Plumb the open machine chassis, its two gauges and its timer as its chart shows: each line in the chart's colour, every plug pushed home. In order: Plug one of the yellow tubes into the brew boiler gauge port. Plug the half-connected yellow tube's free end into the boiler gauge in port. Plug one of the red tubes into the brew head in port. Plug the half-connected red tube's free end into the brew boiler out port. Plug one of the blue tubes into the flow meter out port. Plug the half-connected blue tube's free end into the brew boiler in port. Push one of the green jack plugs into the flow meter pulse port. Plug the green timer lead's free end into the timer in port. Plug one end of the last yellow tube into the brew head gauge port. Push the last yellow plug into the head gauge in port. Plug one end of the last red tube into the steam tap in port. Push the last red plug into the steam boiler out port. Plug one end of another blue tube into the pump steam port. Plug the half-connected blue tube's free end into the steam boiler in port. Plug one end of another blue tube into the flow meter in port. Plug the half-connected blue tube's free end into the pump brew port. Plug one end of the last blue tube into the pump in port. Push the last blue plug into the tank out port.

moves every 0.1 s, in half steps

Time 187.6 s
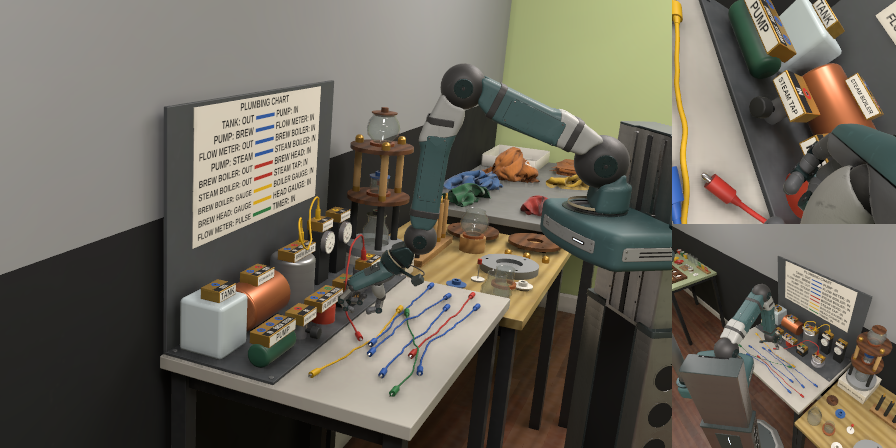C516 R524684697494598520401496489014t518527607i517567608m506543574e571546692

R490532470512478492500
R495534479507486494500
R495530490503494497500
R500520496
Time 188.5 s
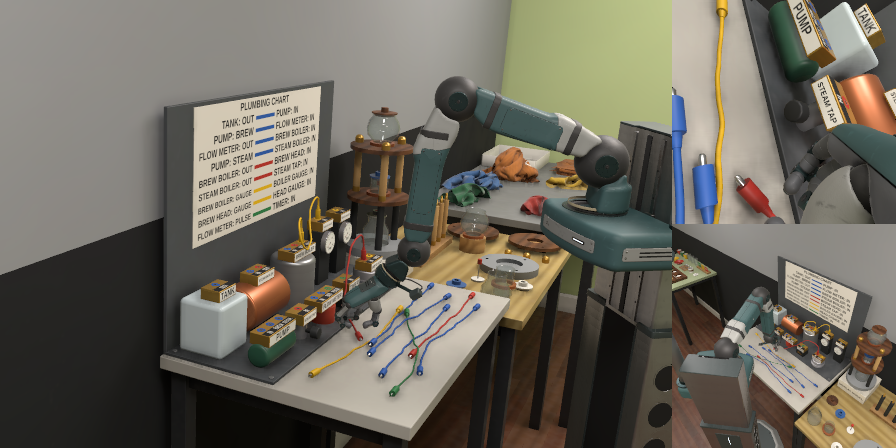C516 R522692694495597523402500480014t518527607i517567608m506543574e568553689

R505512482500496500500
R505516482502496501500
R502518488
R502518494500498500500
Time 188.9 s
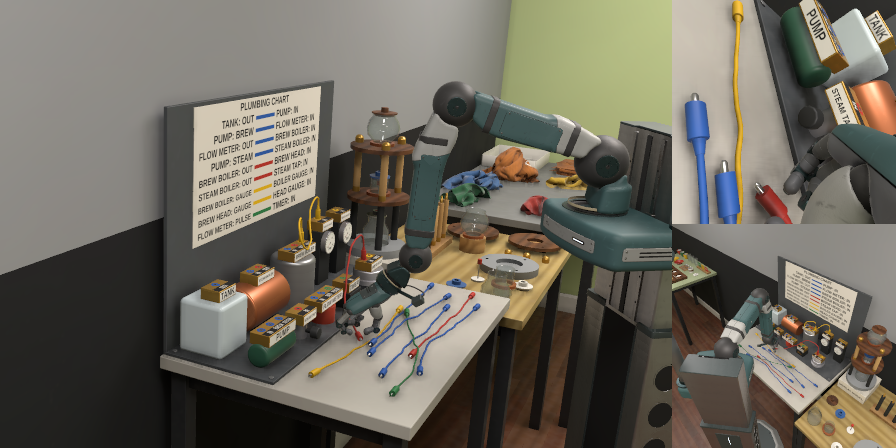C516 R523695691494597524403500477014t518527607i517567608m506543574e567555687

R501518498
hold
hold
hold
Rt500505500i501495500
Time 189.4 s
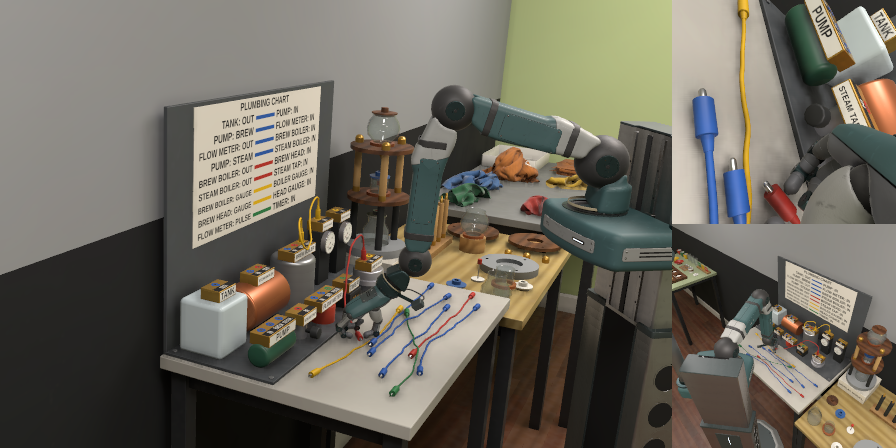C516 R523697690494597524403500477014t518527607i517567608m506543574e566557687

hold
Ri501495500
Ri500495500
Rt500501500
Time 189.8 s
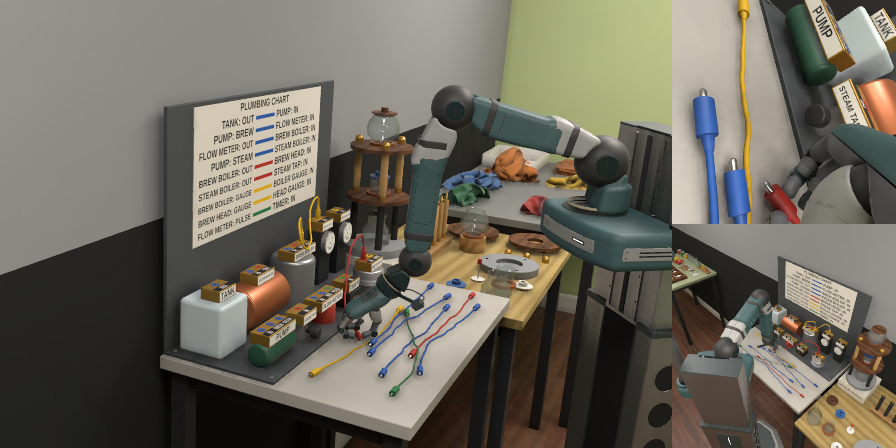C516 R523697690494597524403500477006t518532607i518561607m506543574e566557687

Rt500502500i500495501
Rt500503500i501495501
Rt500499500i500499500
Rt500501498i500499498m500500499
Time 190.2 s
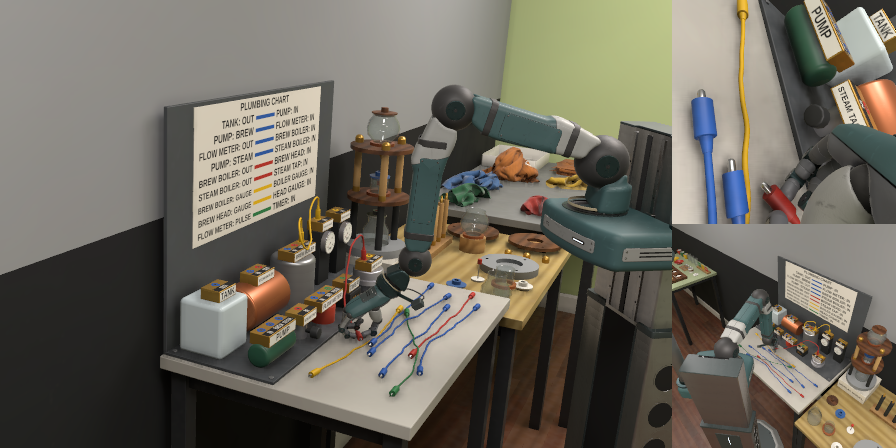C516 R523697690494597524403500477004t518532607i518558608m506543574e566557687

Rt500504497i500497497m500500497
Rt501506497i501496497
Rt501504498i501496498m500500497
R500500500498502499500t500503499i500496499m500500497
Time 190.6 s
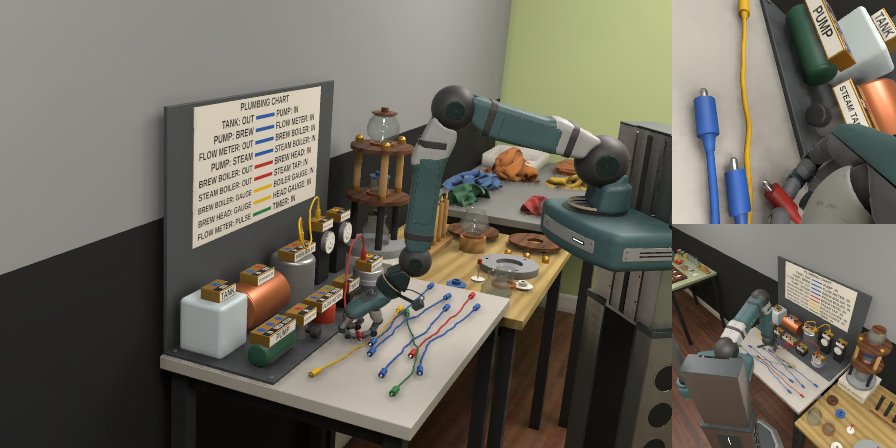C516 R523697690495597524403500477002t518534605i519558607m506544571e566558687

R499500502496506500500t500501500i500498500m500500497
R499500502491512501500m500500497
R500502504487518499500m500500497
R500502504484524498500
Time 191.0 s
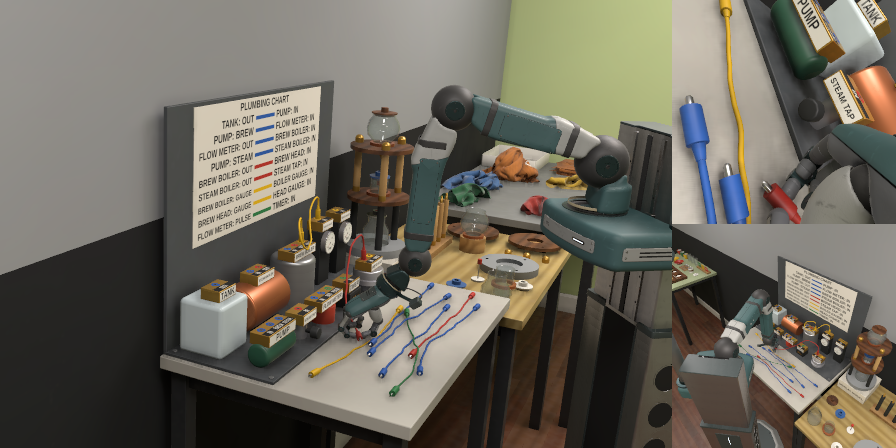C516 R523697691497599517401499487003t518534606i518558607m506544567e566558688

R500502504481528499500
R500502504479530498500t500502499i501497499
R500502506479530498500t500501499
R500502506478530500500t500502499
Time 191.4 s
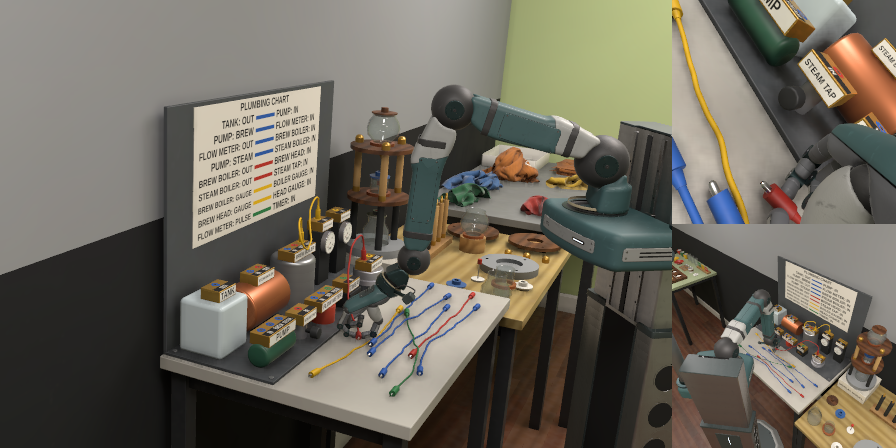C516 R523697691499600502400499508003t518534606i519558607m506544566e566558690

R500502506480530503500t500501499
R502502505479530505500
R502502505479530505500
R500502504479530505500t500502499
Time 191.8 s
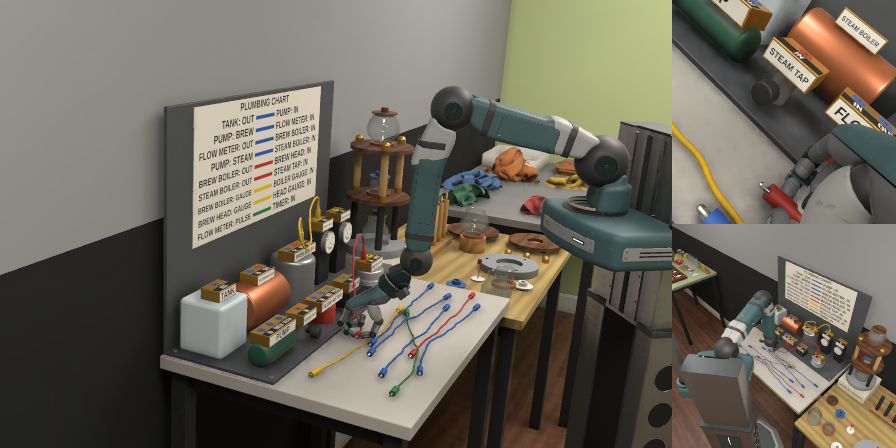C516 R524697691495599488404499529002t518534606i519558608m506544566e566558691

R500502504480528507500i500496498m500501499
R501502503480528507500t500503499m500501498
R503502503480526507500i500495498
R503504503484522509500t501504499i501495498m500501498
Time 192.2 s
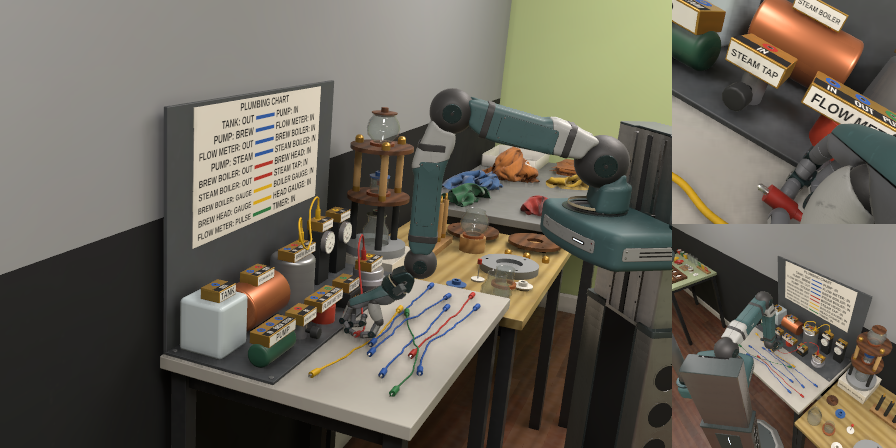C516 R523697691486596476412500548003t518534606i518558607m506545564e566560692

R501504503486518508500t501504498
R501504503490514505500
R499504502492510503500m500500499
hold
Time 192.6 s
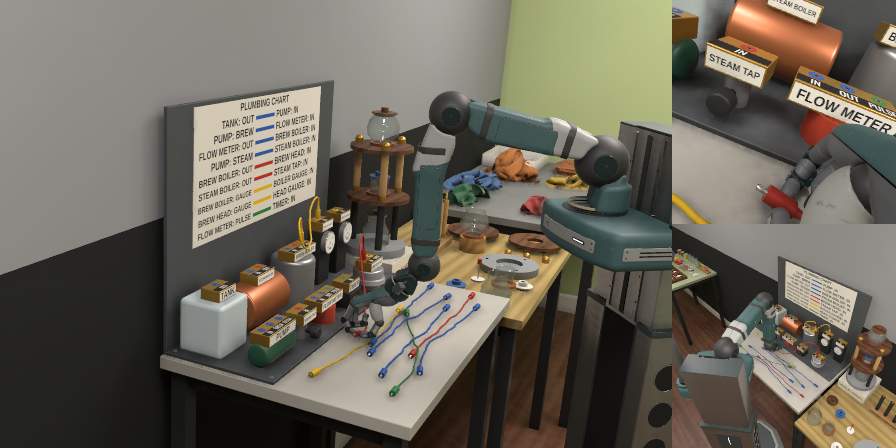C516 R523697692480593470417500555003t518534606i519558607m506545563e566561693

hold
R500488500500500500500t500506498i501493497m500500501
R500470500t501512494i502487493m500499502
R500452504506496502500t502516492i503484490m500499501
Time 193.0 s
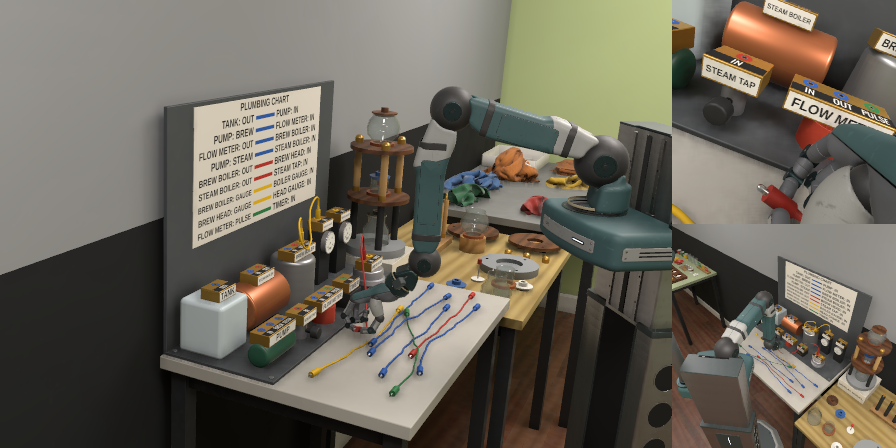C516 R523693692480593471417500556002t518534606i521557607m506545564e566559693

R502444507511490504500t502512494i501488493m500500499
R501438513519482505500t502508496i499492495m500501498
R499434519527476508500
R501428526537472510500
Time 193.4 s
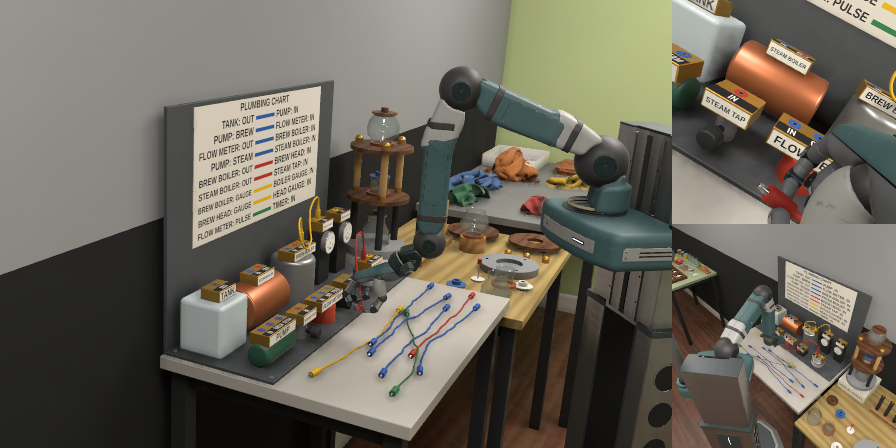C516 R523680696478596483410488543002t518534606i520557607m506545562e570548694

R501424530543468510500t501508496
R501422530547466511500
R501424530550468510500
R503432531550470510500t502510495i501490494
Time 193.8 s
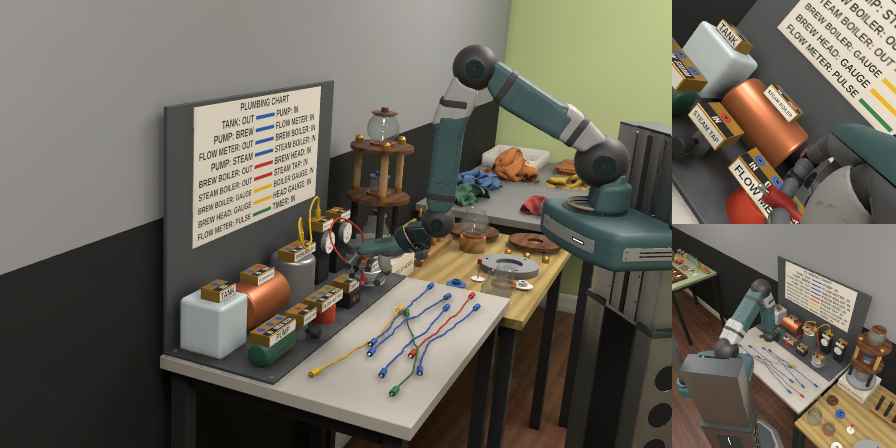C516 R524664703472596510405471514002t518534606i520557607m506545562e577536695

R504438534550472508500
R504446534550474508500t502509496i501491495
R504452536553476507500t501509496
R504462536555476508500
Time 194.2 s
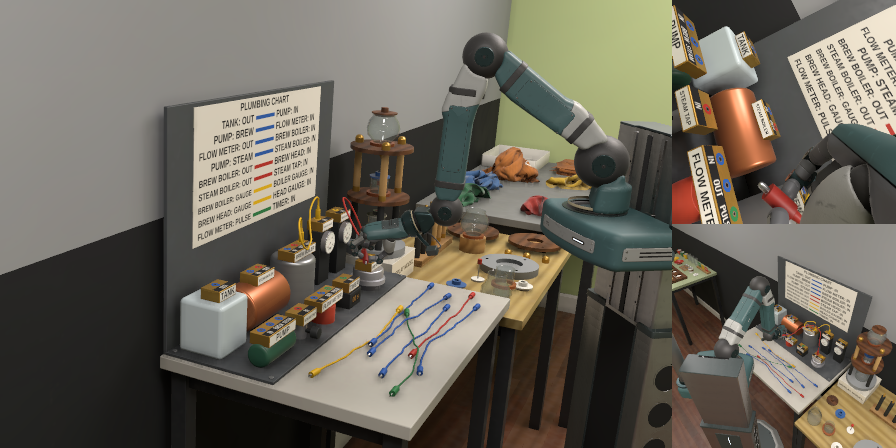C516 R524653711462585538407466484002t519534606i519557607m506545562e582529696

R504468536555478506500i502492495
R505476536555482506500i502491495
R505482538556484504500i501492495
R504490540558486505500i501491495
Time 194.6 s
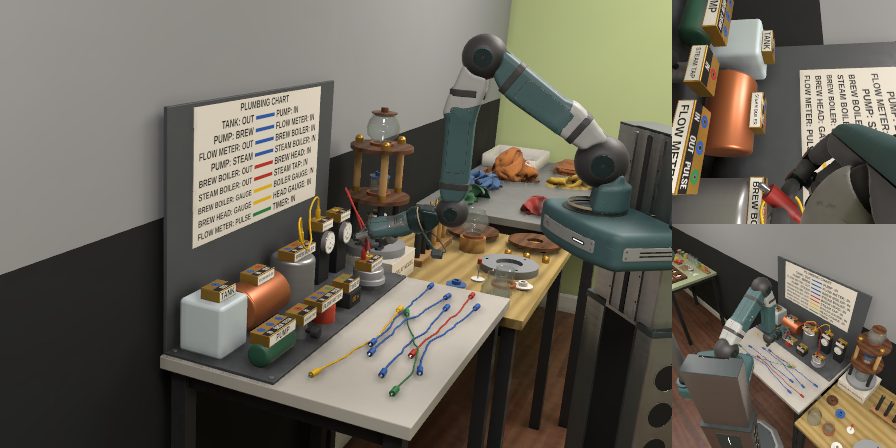C516 R525647719453563562412474459002t518534606i519557607m506545562e582530699

R501494541559488503500t501508496i501492495
R496498545559490503500t501509496i502491495
R488498549557492502500t501508496i502492495
R469500552553496501500
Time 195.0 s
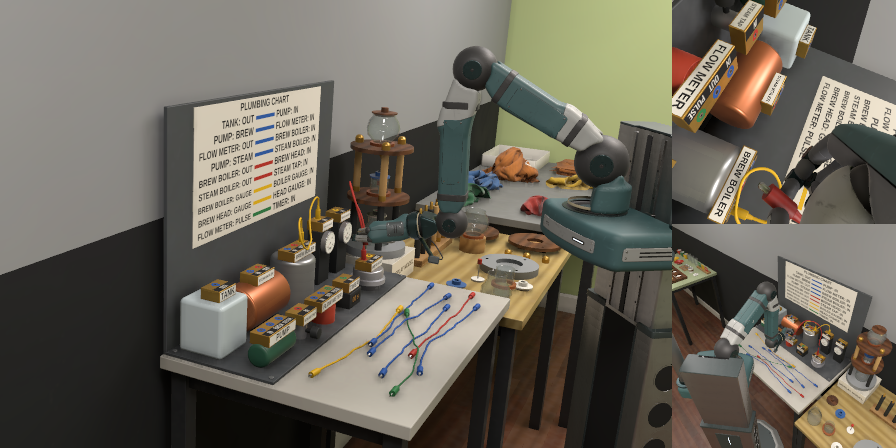C516 R523645729447533578416493446002t518534606i519557607m506545562e578537703

R449500555545498500500
R431500551528500500500
R422502543t501510495i501490494
R417502537t502512494i502488493
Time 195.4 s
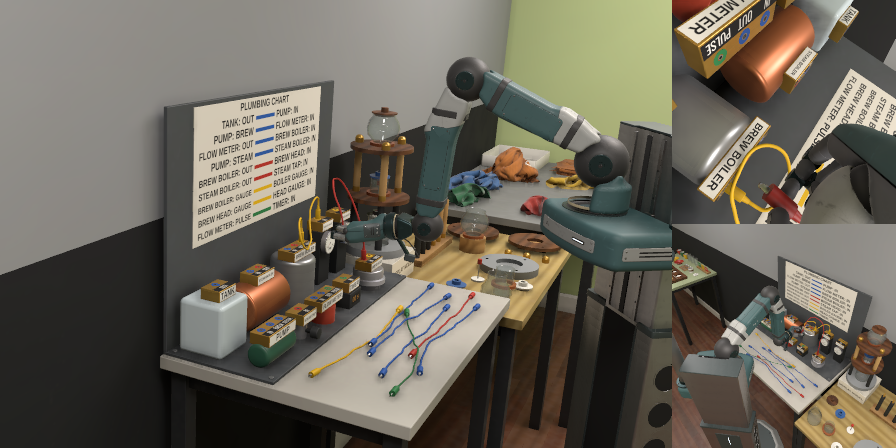C516 R508645740447519583416502446002t518534606i519557607m506545562e576543707

R416500534500500500500t502514493i503486492
R417502533t502516491i503485490
R423502528498500499500t502518490i504484489
R433502519t502519489i504483488
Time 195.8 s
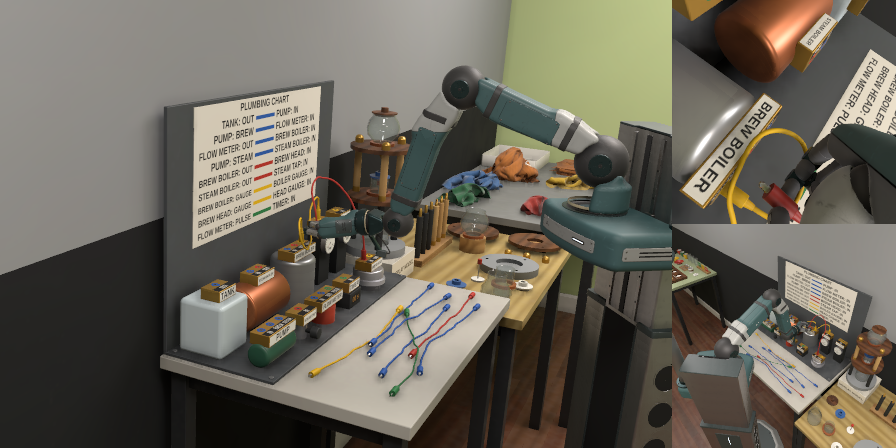C516 R492646747448519583416502446002t519535606i519557607m506545562e574548708

R441500508498498499500
R446500496500496500500t502520488i504482488
R450500490500496500500
R465508491t501517491i503485491
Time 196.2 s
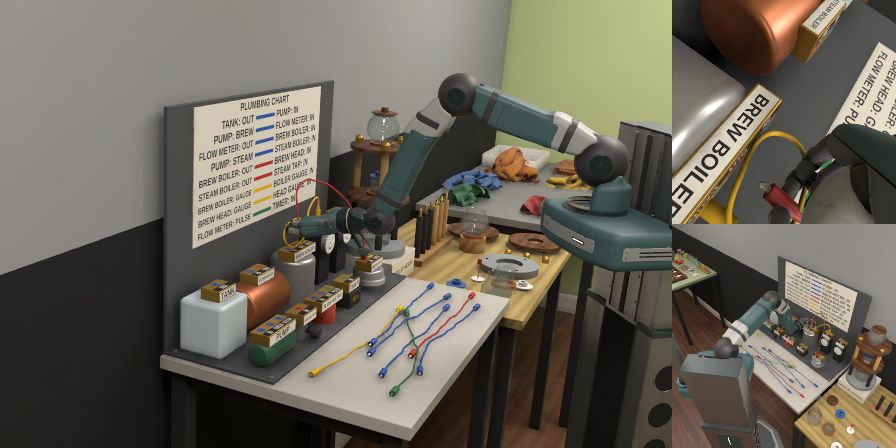C516 R481646747446519582417502445001t518535605i519557607m506545562e572553707

R481514493t501512494i502488494m500500499
Rt501509496i502491496
R499504497500500500500
Rm500500501
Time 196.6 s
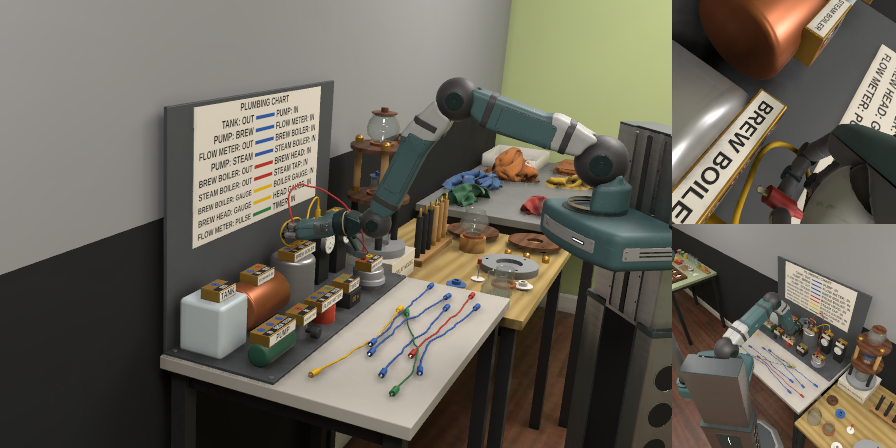C516 R480648746446519582417502444002t517535606i521557608m506545561e571555707

hold
hold
hold
R498500499500500504500t501511495i500488494
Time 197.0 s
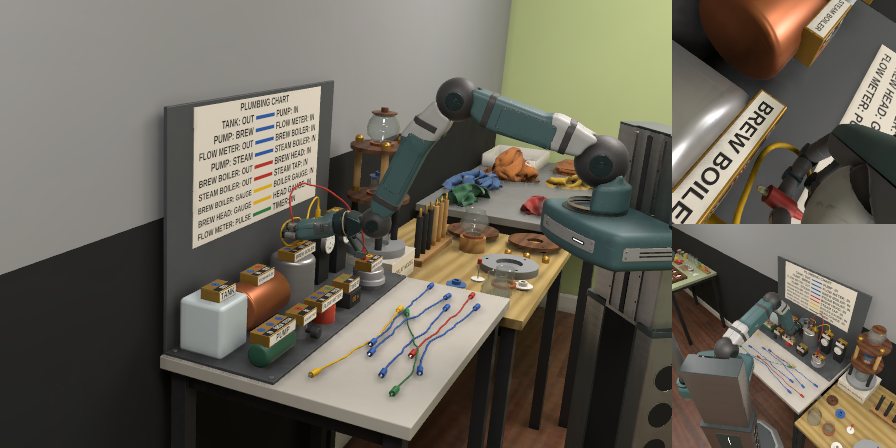C516 R480648746445519582417502444002t517535606i520557608m506545562e571555707

R497500501502500511500t502513494i501487493
R497502503504500517500i502486492
R496504505506500519500t502514493
R497506503504500519500
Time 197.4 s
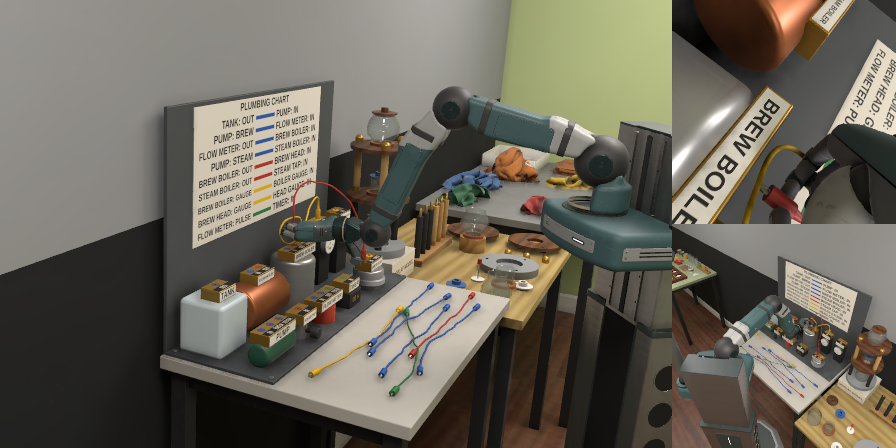C516 R479648747444510582417494444002t517535606i518557608m506545562e570560708

R497510503503500514500
R497512501503500508500
R500514500
R501512498
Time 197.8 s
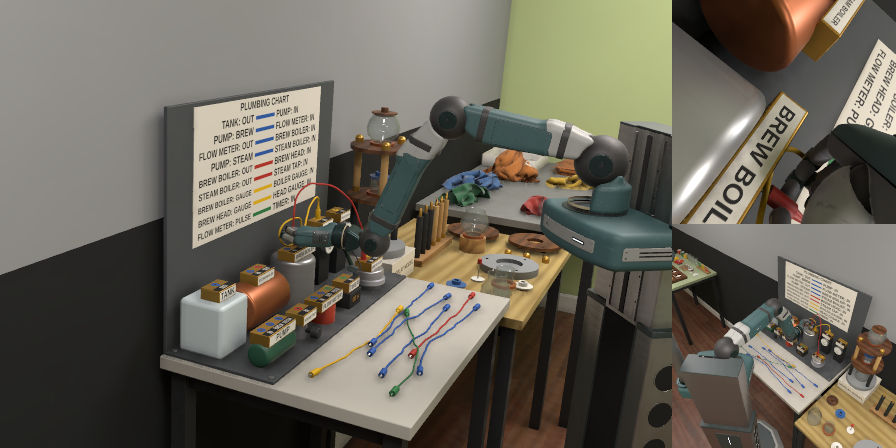C516 R479650747444506582417491444002t517535606i518557608m506545562e568566708

hold
hold
hold
R507498498
R515498495
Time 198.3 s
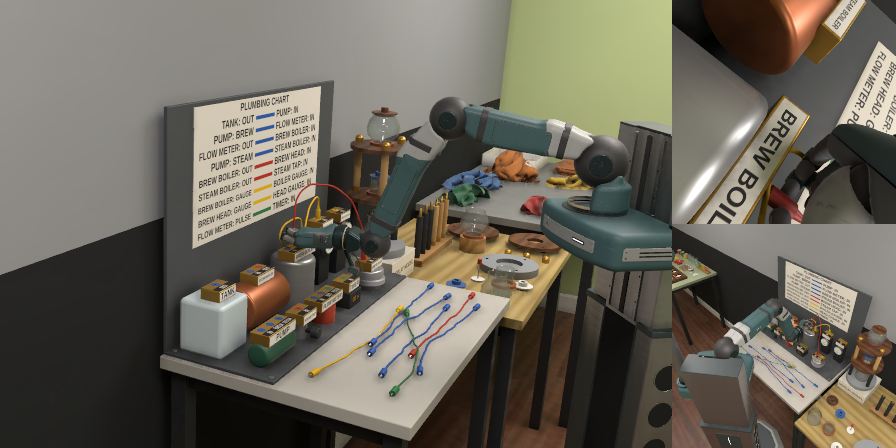C516 R479651747444506582417491444002t517535606i518557608m506545562e568566708

R519496494
R519496494
R518498503
R516500508499502502500
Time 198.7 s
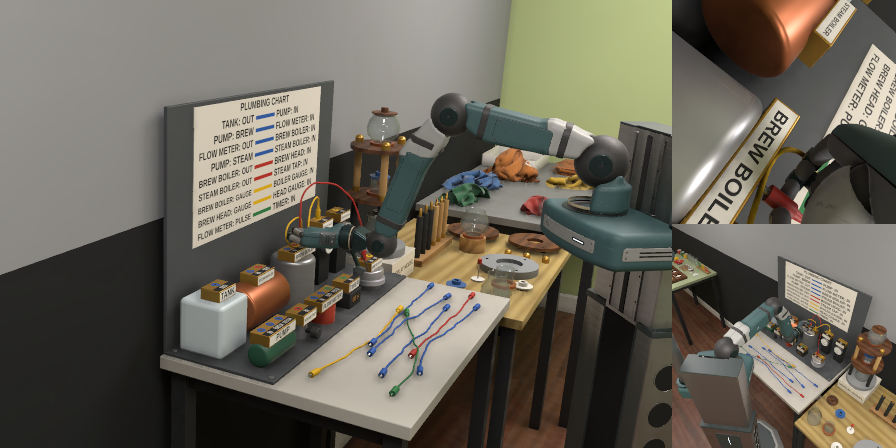C516 R483650746444506583417491445002t517535606i518557608m506545562e569564708

R513500516499504502500
R510500519
R507500520500504500500
R508500518
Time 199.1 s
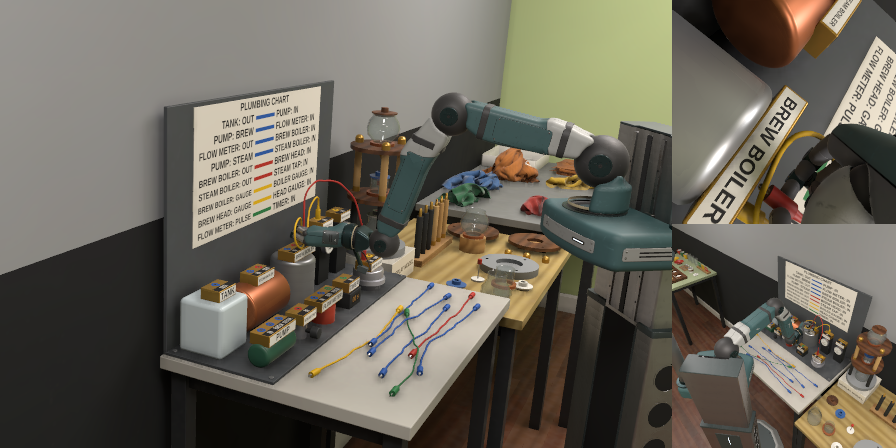C516 R485650750446506584416490447002t517535606i518557608m506545562e569564710

R509500516500504500500
R510500514
R505500510
hold
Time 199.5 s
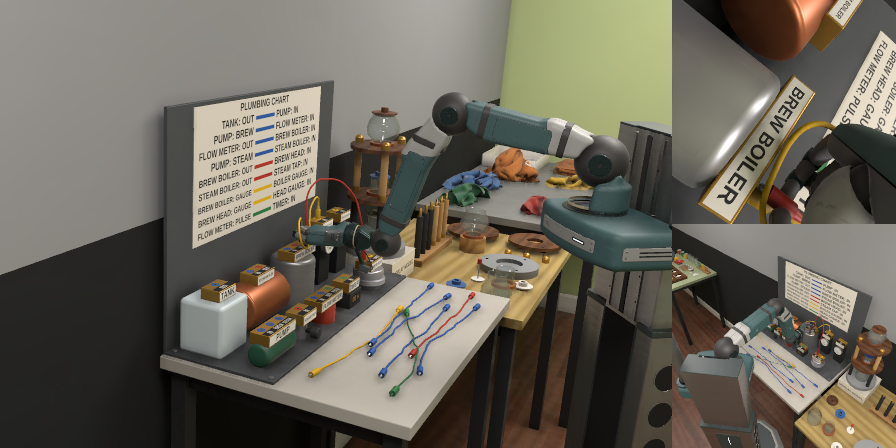C516 R487650752447506585415490448002t517535606i518557608m506545562e570564711

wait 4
R502498501
hold
hold
hold
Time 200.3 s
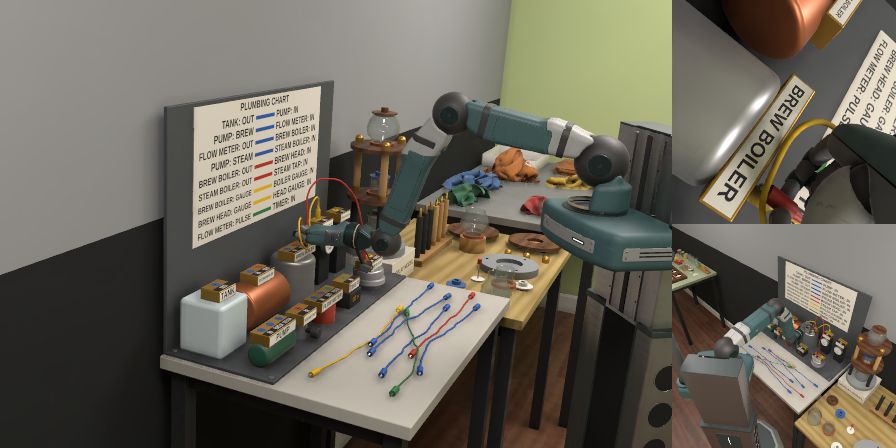C516 R487650753447506585415490448002t517535606i518557608m506545562e570564711

R496500494
R491500490500498500500
R488500487501498498500
R486500486503496499500
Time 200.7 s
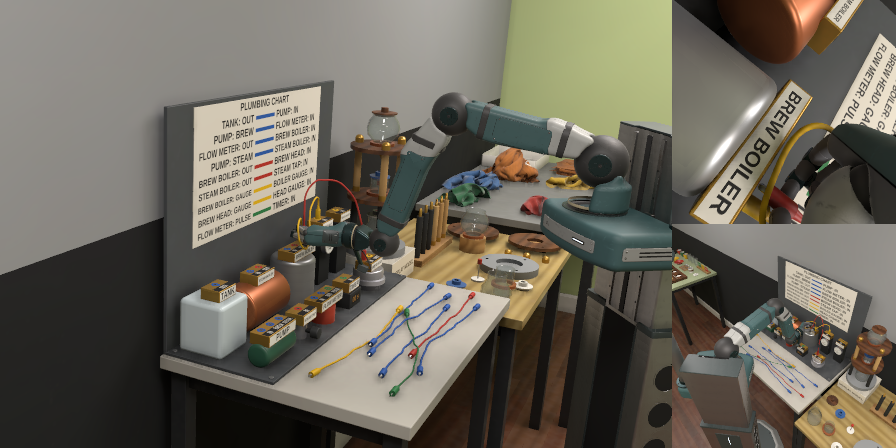C516 R485650751446506584416491447002t517535606i518557608m506545562e570564711

R484500485
R484500485504496500500
R485500488507498498500
R485500488505498498500
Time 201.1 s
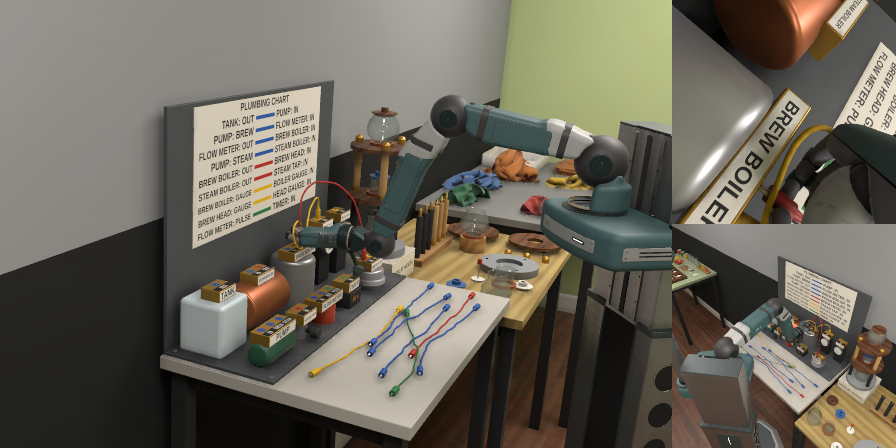C516 R482650748445503583417493445002t517535606i518557608m506545562e569565709

R486502491503498499500
R488504491502498501500t502517491i503484490
Rt503519489i504482487
Rt503522487i505479485
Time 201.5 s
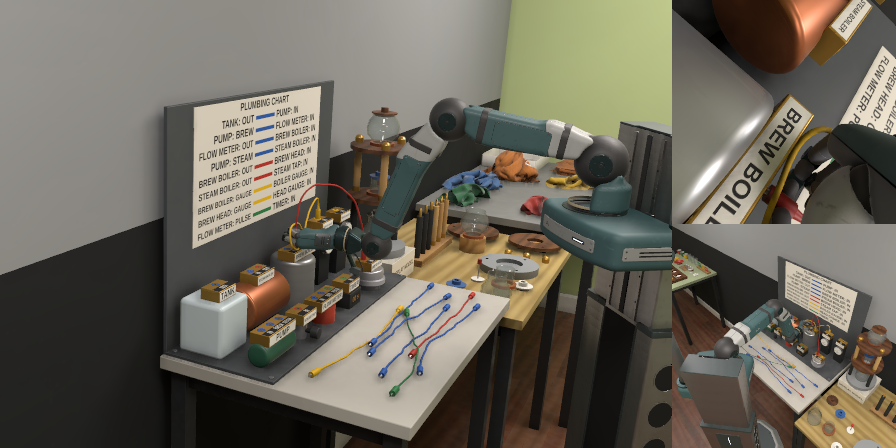C516 R480650747444502583417493444001t517535605i519557608m506545562e568567708

R499498497t504524485i505477483
Rt504526483i506476481
Rt504527481i506475480
R500500496500500496500
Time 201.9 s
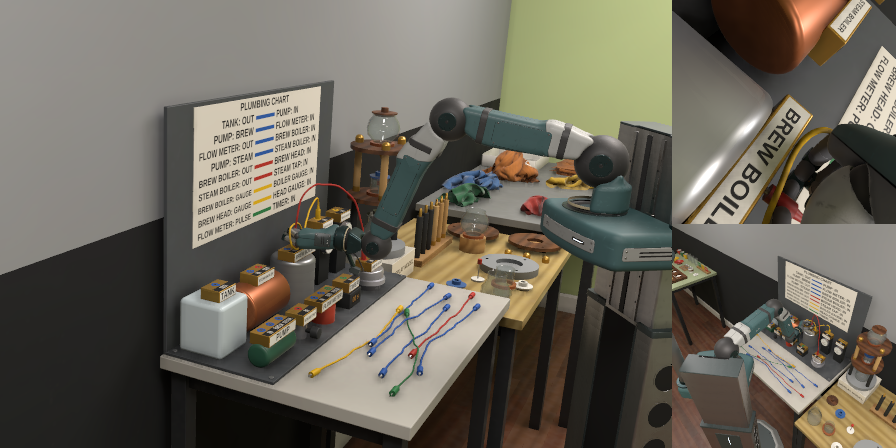C516 R480650747444502583417493444000t517535605i519557608m506545562e568567708

R500498496498500493500
R500498496498500493500
R498498495498500493500
hold
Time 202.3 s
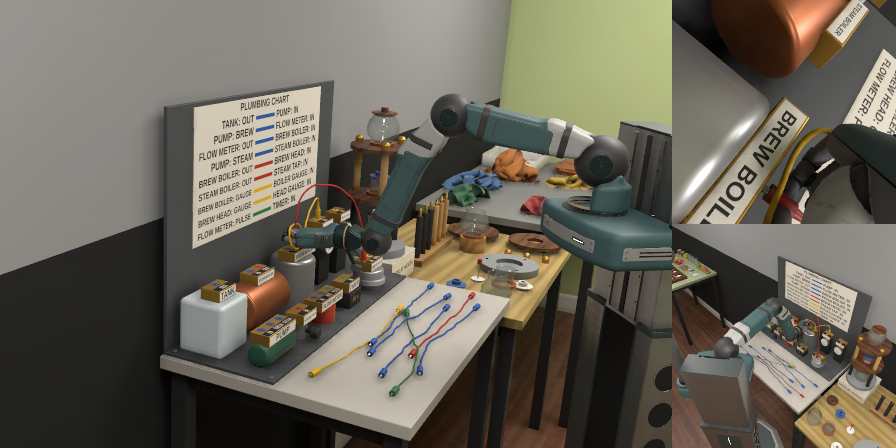C516 R480651746444506582417496444000t518536605i519557608m506545562e569564708

R499498497
hold
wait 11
R500500500501500498500
R499502502501500496500
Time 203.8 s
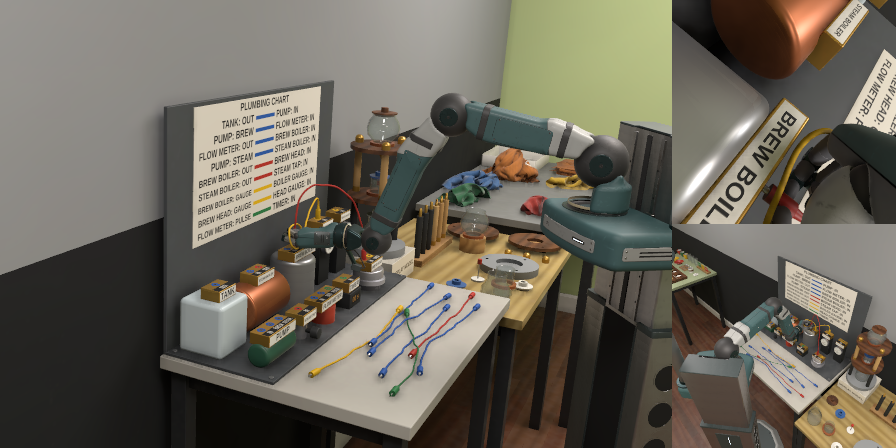C516 R480651747444507582417497444000t518536605i519557608m506545562e569564708

R501504503
R502506501501500498500
R502508501
R503510503
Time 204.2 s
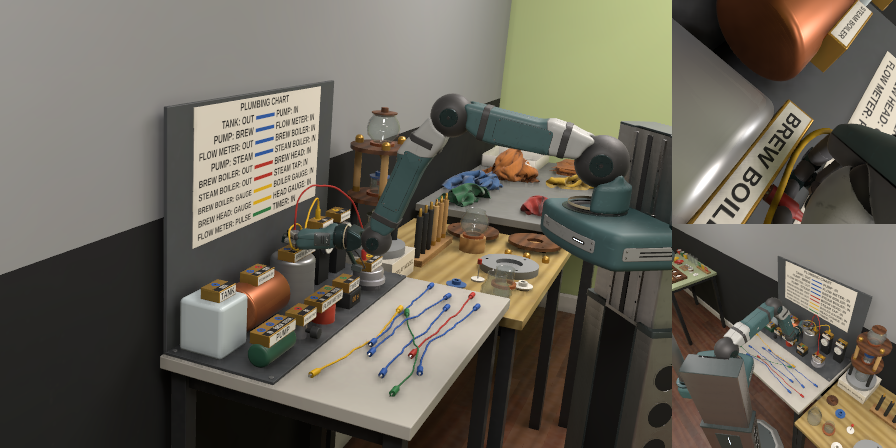C516 R480652747444507583417498444000t517536605i519557608m506545562e569564708

R503512503
R504514501
R504514501
hold
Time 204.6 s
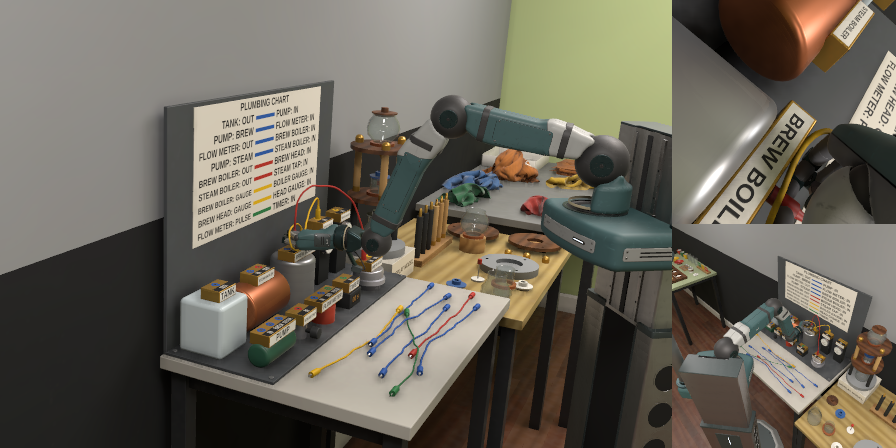C516 R480652747444507583417497444000t516537604i518557609m506545562e569565708

hold
R504518501499500497500i507473478
R506524502
R507528503501500498500
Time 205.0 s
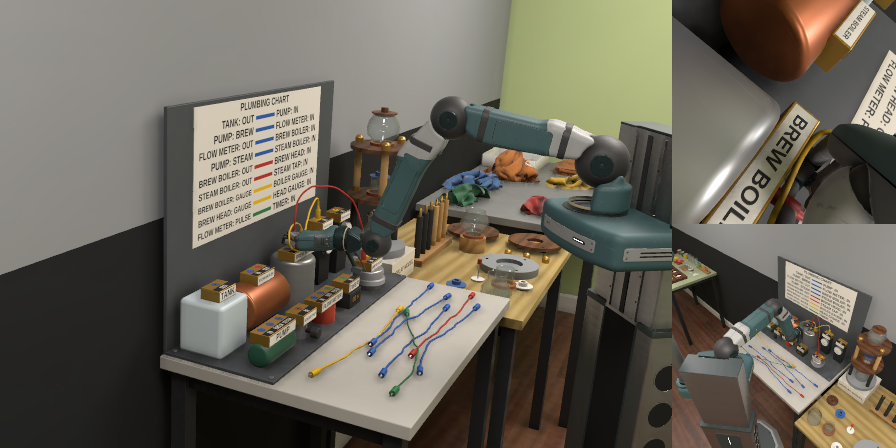C516 R480653747444507583417497444000t515538603i518558609m506545562e568566708

R507530503
R507534503t506524485i507472476
R509534499t507521489i507472475
R507532492
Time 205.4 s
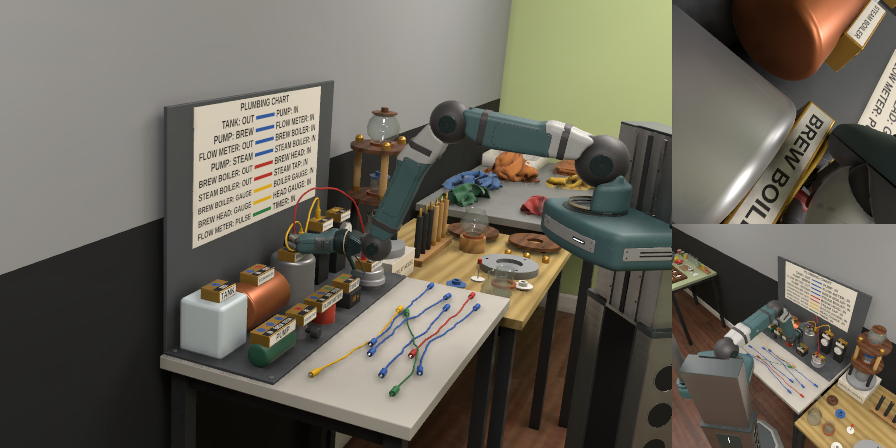C516 R480655749445507583416496445000t514544599i519553611m506546562e568568709

Rt507520490i507475474
hold
hold
hold
hold
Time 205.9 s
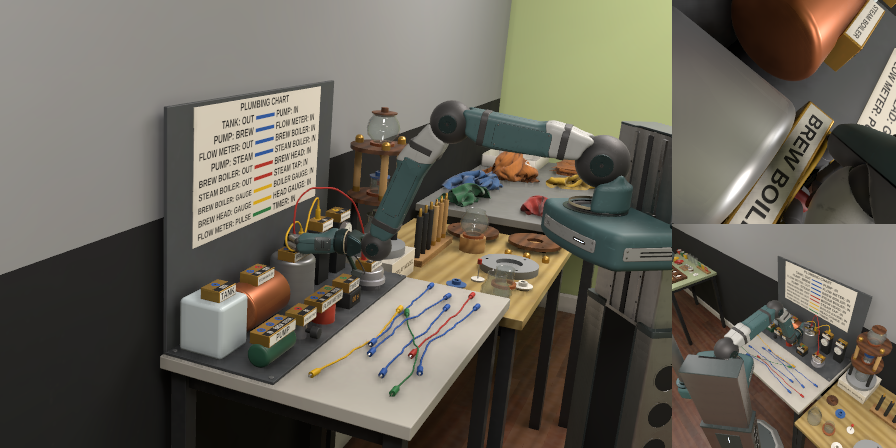C516 R480655749445508583416496445000t514544600i519553611m507547562e568569709

R503514486
R500506483
R498498482
R496492481
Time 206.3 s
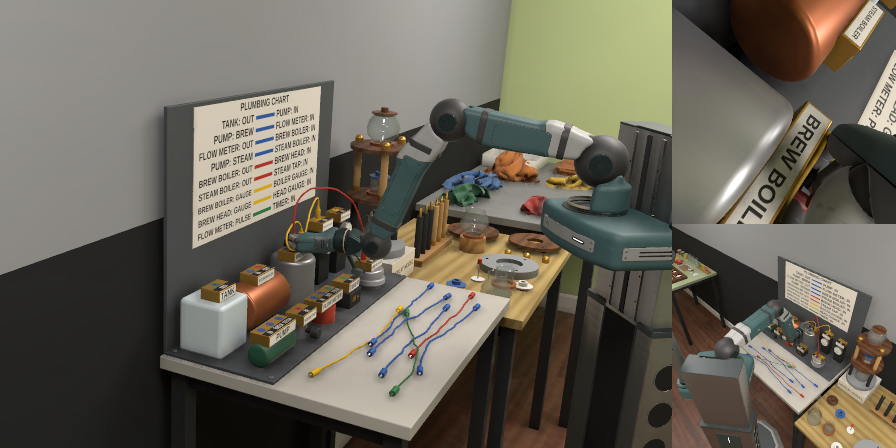C516 R480655749445508583417497445000t514543600i519552611m506546561e568567709

R498494484503498499500
Rt507522488i507475473
R499496485
hold
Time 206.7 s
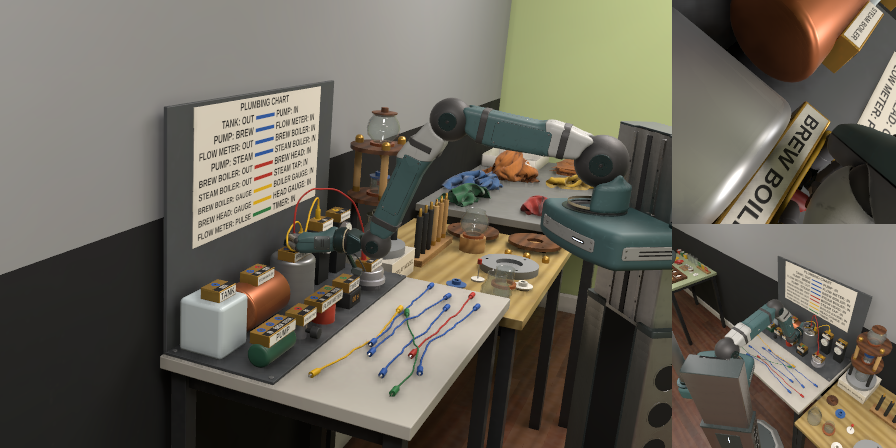C516 R480654749444508583417498444000t515542601i519551611m506546562e568567708

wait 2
Rt507523486i507476475
Rt505515493i504484483m500500502
R499498487t503499503i500502494m500499505
Rt502489504i498516498m500498508
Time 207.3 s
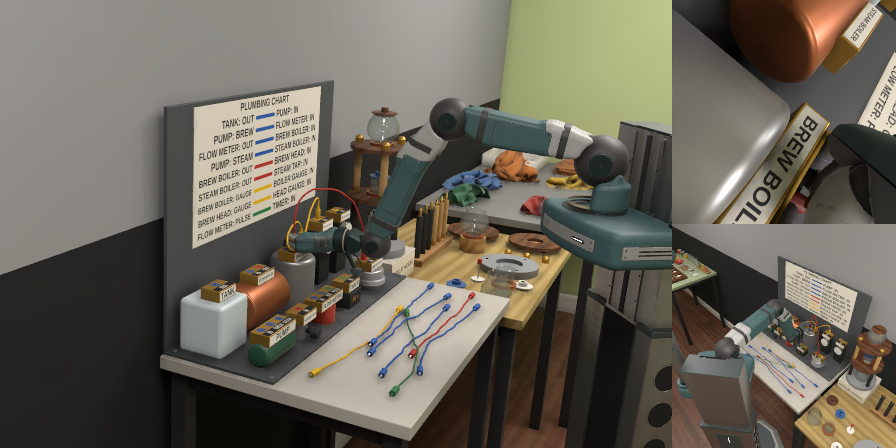C516 R479654748444508583417498444000t515539603i519551611m507545564e568567708

Rt502488504i498518497m500499507
R504500500t502490502i499514496m500500505
Rt501493500i499509497m499501508
R503502508i499506498m499501509
